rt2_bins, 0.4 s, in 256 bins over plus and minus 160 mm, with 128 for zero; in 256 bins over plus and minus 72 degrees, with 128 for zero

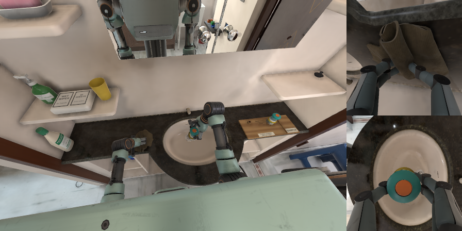R 441 -182 941, 1 26 -97, 100 0 1, 36, tips 0 -28 146, 12 24 146, -12 25 146. L 500 163 818, 48 -22 -85, 20 97 -13, 17, tips 0 18 143, 12 -15 144, -12 -17 145. Base. Camera 124 -11 1604, 57 -8 -82, -14 -99 0

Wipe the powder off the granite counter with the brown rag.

0 128 128 128 128 128 128 212 128 128 128 128 128 128 128 128 128 128 119 129 128 128 128 234 128 130 130 128 128 129 128 128 129 128 128 128
